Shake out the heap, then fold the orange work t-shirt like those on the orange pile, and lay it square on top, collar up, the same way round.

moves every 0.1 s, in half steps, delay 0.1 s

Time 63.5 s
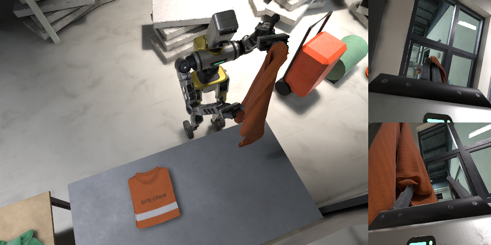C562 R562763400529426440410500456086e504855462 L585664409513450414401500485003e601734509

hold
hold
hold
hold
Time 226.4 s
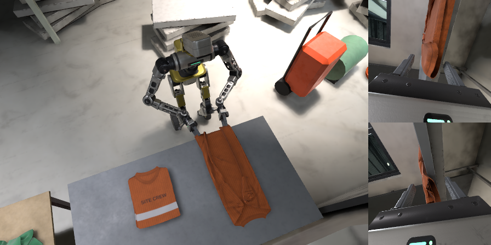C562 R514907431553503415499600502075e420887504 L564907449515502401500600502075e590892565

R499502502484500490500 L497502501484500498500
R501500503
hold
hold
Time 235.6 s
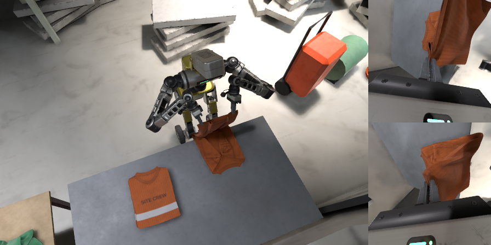C562 R519839417540578453472560575004e443836415 L569839436501578437471560575004e629836474

B528500501
B516500500
hold
hold
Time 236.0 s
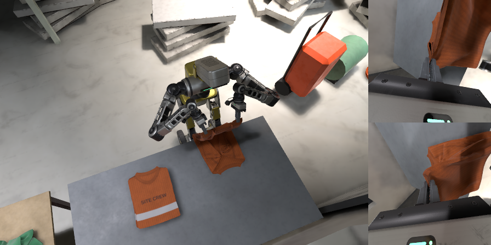C562 R523839407540578453472560575004e446836407 L573839426501578438471560575004e632837467

hold
hold
hold
hold
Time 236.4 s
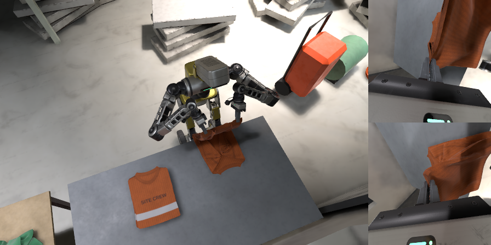C562 R522839407540578452472560575004e446836408 L573839427501578437471560574004e631836467

hold
hold
hold
hold
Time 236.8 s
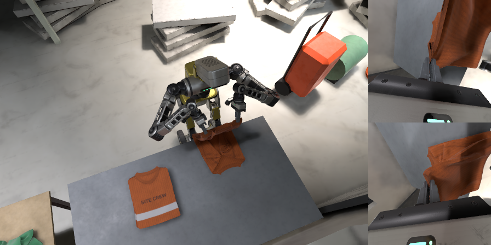C562 R522839407540578452472560575004e446836408 L573839427501578437471560574004e631836467

hold
hold
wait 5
R503506492504500501500 L503506492504500501500
R507514481509500503500e492496504 L507516481509500503500e511500510
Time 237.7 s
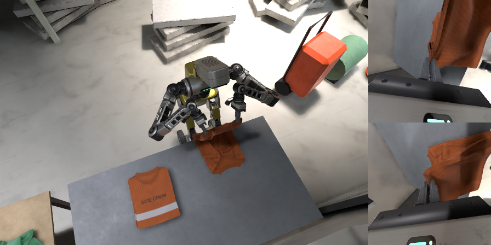C562 R522839407540578453472560575004e446836408 L573839426501578438471560575004e631837467

R510526472515500506500e486492503 L511526470515500506500e516492519
R512532466519500507500e488490504 L515530465519500507500e518488520
R513534464519500507500e493492502 L515532465521500508500e512492513
R513534464519500507500e503500499 L513534464520500509500e509492510
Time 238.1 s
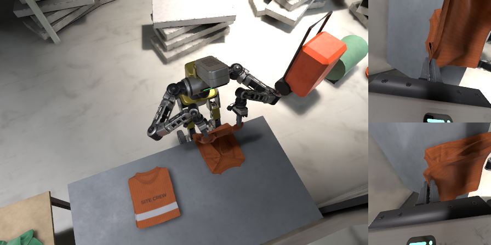C562 R525845401536585463470549582004e444834408 L575845420498585448469549581004e635835470

R513536464521500508500 L513536464520500509500e506494507
R512538466521500508500 L514536467521500508500
R512540468521502508500 L512538468521500508500
R512538468519502507500 L510540467521500508500
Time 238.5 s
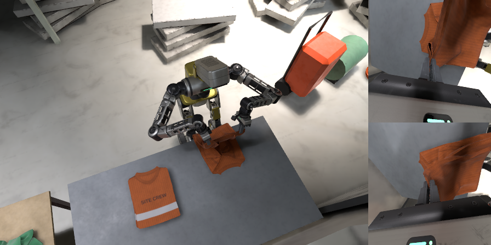C562 R528853393531592476467534588004e448837407 L578853412492592462466534588004e634836470

R511540470519500507500 L511540470519498507500
R510542472519500507500 L512542473519498507500
R510542472519500507500 L512542473519500507500
R510542472519500507500 L510542472519500507500
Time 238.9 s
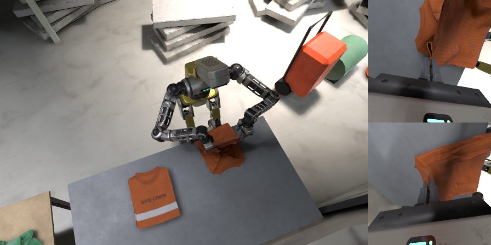C562 R530861387526596488466520592004e451839406 L580861406488596474464520591004e632838468

R510544474519500507500 L510544474519500507500
R509544476519500507500 L509546476519500507500
R508544477519500507500 L508546477517500506500
R508546479517502506500 L508546479517500506500
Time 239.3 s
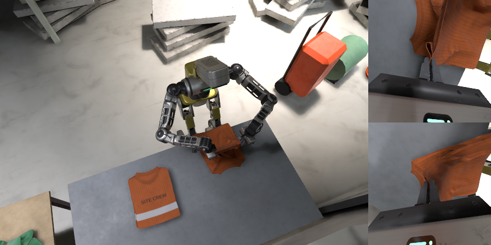C562 R532872381521598505465503594004e460842405 L583872400482598490464503593004e627842464

R507548481517502506500 L507546481519500507500
R506548483519500507500 L506548483519500507500
R506550485519500507500 L506550485519500507500
R505550487516500508500 L506550485517500506500
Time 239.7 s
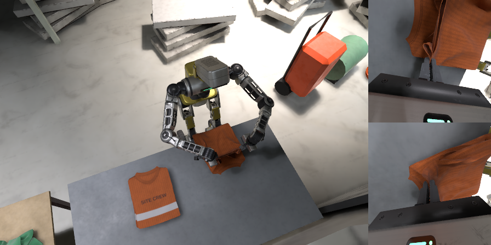C562 R534882377516597519466488593004e467845405 L584882396476597504464487593004e621844459

R505550487516500508500 L505550487517500506500
R506548489517500506500 L503548491517500506500
R503540492513500505500 L502540494513498505500
R501528496509500503500 L501528496509498503500
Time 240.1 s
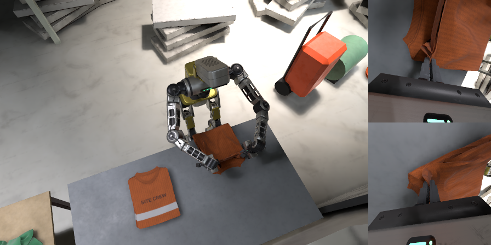C562 R535893374511594531467474591004e476847406 L585893393471594517465474590004e614846455

R501514498 L501514498
hold
hold
L502500501
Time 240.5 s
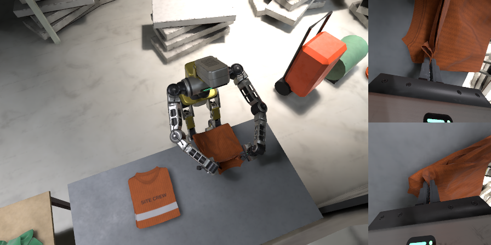C562 R535896374510594534467471590004e478847406 L585896393470594519465471589004e612847454

hold
hold
R499500502 L499500502
R499500504
